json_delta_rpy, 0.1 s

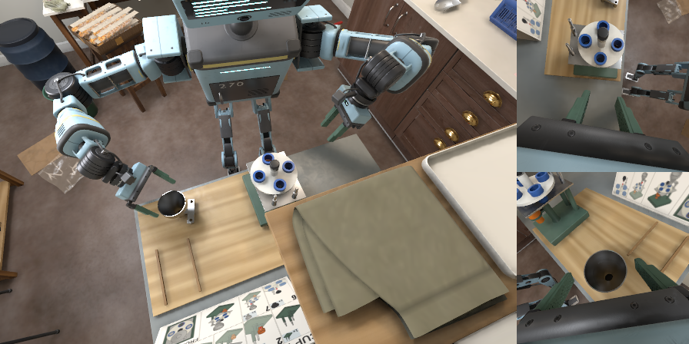R 505 -323 157, 31 63 -71, 90 -44 1, 110. L 442 207 305, 4 -39 -92, -100 -6 -2, 46. Base. Camera 849 -69 900, -46 7 -89, 17 99 0

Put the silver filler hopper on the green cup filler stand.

{"right": {"position": {"x": 0.2, "y": 0.0, "z": -0.8}}, "left": {"position": {"x": -3.1, "y": 12.3, "z": 4.0}, "rotation": {"roll": -1.7, "pitch": -0.3, "yaw": 6.1}}}
